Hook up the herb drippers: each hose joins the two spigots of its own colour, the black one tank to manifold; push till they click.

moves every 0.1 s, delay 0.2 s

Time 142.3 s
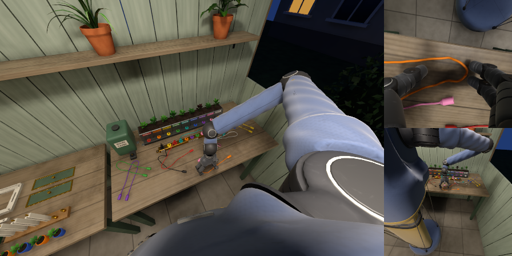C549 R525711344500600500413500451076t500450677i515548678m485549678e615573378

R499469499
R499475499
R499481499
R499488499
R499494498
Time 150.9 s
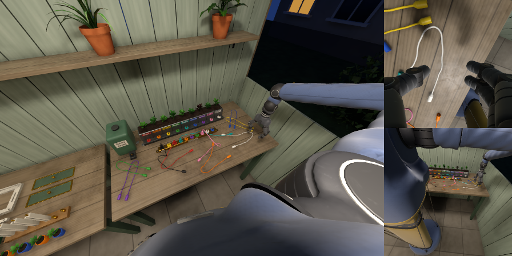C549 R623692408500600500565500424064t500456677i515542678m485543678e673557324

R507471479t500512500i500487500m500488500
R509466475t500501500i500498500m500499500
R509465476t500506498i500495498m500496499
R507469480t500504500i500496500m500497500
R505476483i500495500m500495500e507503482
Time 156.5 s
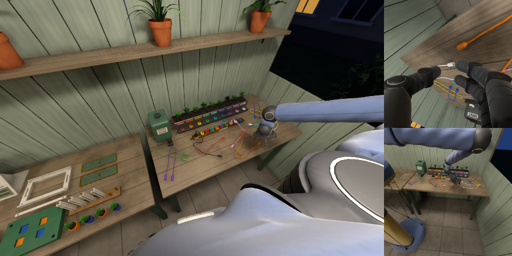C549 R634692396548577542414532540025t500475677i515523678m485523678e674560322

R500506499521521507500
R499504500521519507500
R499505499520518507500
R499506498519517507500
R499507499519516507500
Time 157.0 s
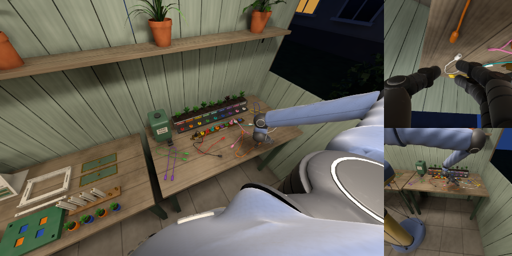C549 R635695396556566550436497577025t500475677i515523678m485523678e666563334

R500509500519515507500
R501513500513510505500
R502517500
R501515500501501500500
R500510499e501505496
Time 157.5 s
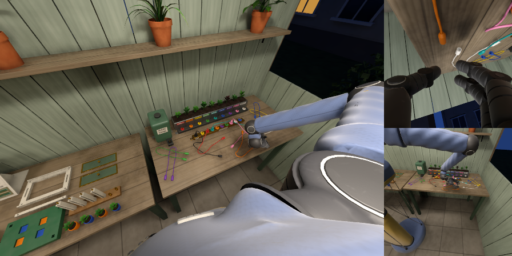C549 R637702397561558553458467584025t500475677i515523678m485523678e659570343

Re505502493
R498499498
hold
hold
hold
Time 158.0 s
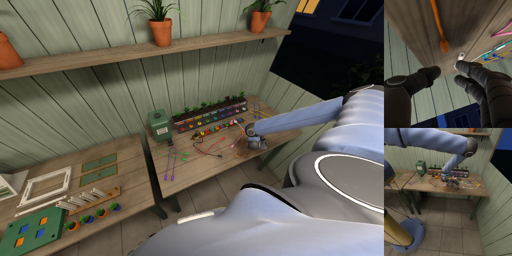C549 R637706398562558553458467585025t500475677i515523678m485523678e659572343

hold
R497498497
R496497497
R496497497
hold
hold
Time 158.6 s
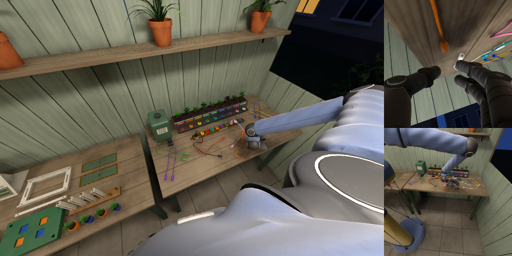C549 R637706397561558553458467584025t500475677i515523678m485523678e659573343

R498502499
R498507500
R497513502
R497518503
R498518502501499500500
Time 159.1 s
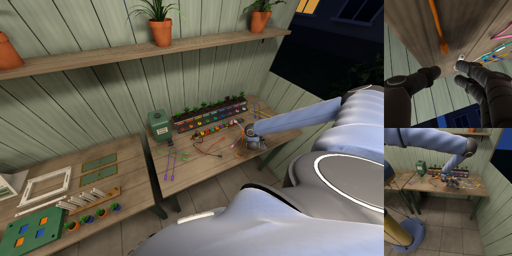C549 R637709398562558553458467585025t500475677i515523678m485523678e657574344

R498516499
R498511497t500504499i500497499m500497499
R497506497t500501500i500499500m500498500
Rt500504499i500496499m500496499
Rt500511496i500489497m500490497
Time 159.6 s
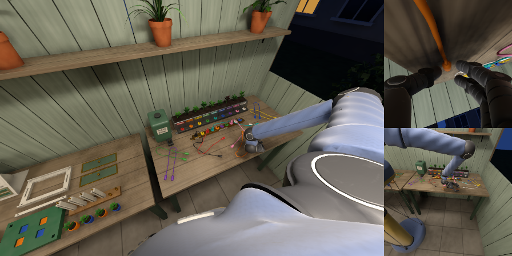C549 R637718399562557554457466584021t500479675i515522678m485522678e655578346

Rt500521491i500481493m500482493
Rt500523489i500479492m500480492
Ri500479492
Rt500517492i500477491m500491497
Rt500517492i500476491
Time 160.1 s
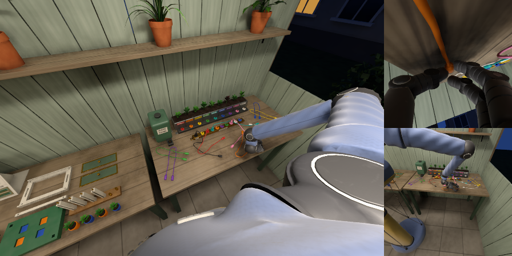C549 R637718400561557555458465584000t500490672i515518676m485504671e655577346

hold
Rt500518491i500475490m500494498
Ri500474490
R496501498
hold
R496501498t500519490i500475490m500493497
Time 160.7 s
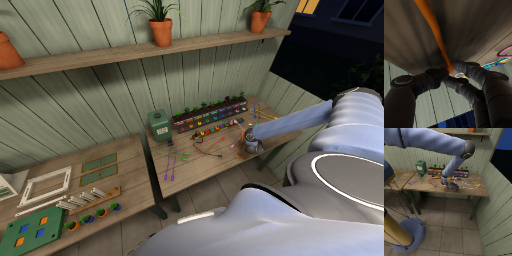C549 R637718400561557555458465584000t500491673i515518677m485502672e655577346

R496501498
hold
R496501498
R496500497i500474489
R496498497i500472489
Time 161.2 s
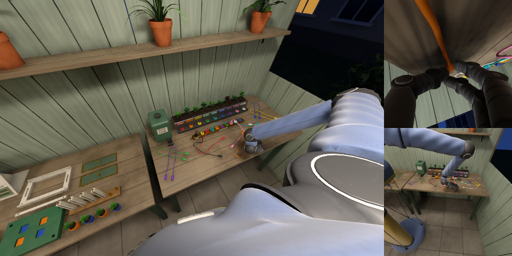C549 R636718400561557555458465584000t500491673i515518677m485502672e655578347

R497496498
R497491498
R498487497t500518491i500474488
R498488497t500513495i500478491m500498500
R498490498t500507498i500482493m500502502
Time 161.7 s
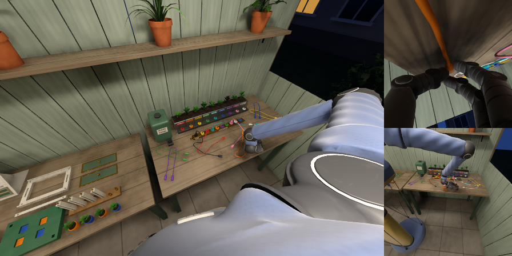C549 R636716399561558554458466584000t500491673i515518678m485502672e656577345

R498493499t500505498i500484494m500504502
hold
R498498498t500507497i500485494
Rt500509496i500485494m500499500
R497497498
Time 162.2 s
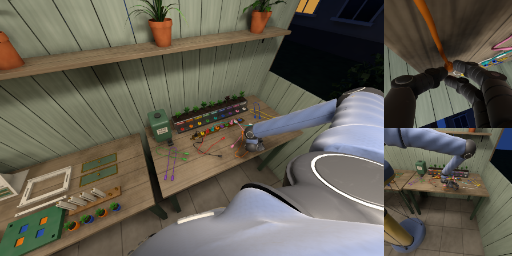C549 R636713399561558554458466584000t500488675i515516678m485505674e657576344

R492492499
R485487499
R472482500499498500500
R460478502499494501500t500512495i500483493m500498499e489501511
R447478504498489502500t500515493i500480492m500496498e496493508
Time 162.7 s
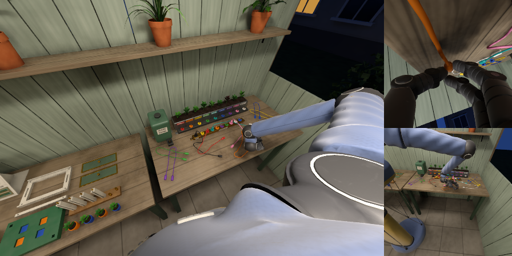C549 R631710399560558555457466584000t500488675i515516678m485504674e655578346

R437480504496484503500t500519491i500477490m500493496e504485500
R434483503495482504500t500516493i500479491m500495498e509479496
R434485503495481504500t500519491i500476489m500494497e511477494
R437487503495482504500t500521489i500473488m500492496e508478496
R443488503495484504500t500523487i500472487m500491495e506483497
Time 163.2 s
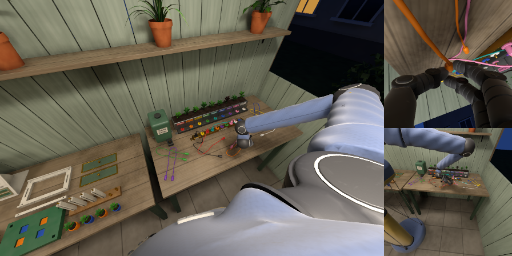C549 R601701402541565564438468572000t500490675i515517678m485502673e655572348

R450489504492486506500e510489491
R461491504486489508500i500471486m500491495
R467490507481490510500
R470490510477491511500
R472491514474491511500
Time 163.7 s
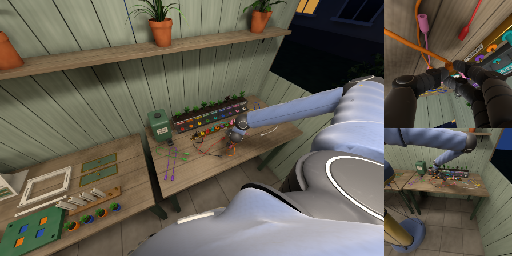C549 R575696405518579559424473560000t500490674i515517678m485501672e656565348

R475491518473491510500
R478491522472492510500
R482492526472493509500
R487493530472495507500
R492493532473497507500
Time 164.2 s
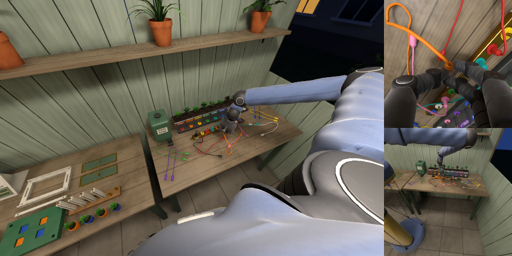C549 R561693413495599516418487556000t500490674i515517678m485501672e649560356

R496495531474499506500e448499541
R499497528477500505500e442497542
R499497526480500504500e437503541
R500500523483500503500
R499505520486500502500
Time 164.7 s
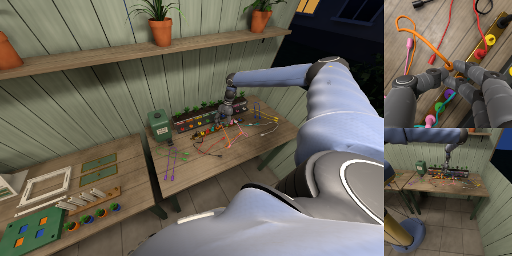C549 R558691428484593468416505555000t500490674i515517678m485501672e621560375

R499509518489500502500
R499515515494500501500t500524487i500473489e437519522
R500519511498500500500e449514516
R501517506t500522489i500475490m500493497e464515509
R501512501t500516492i500478491m500497499e477515505
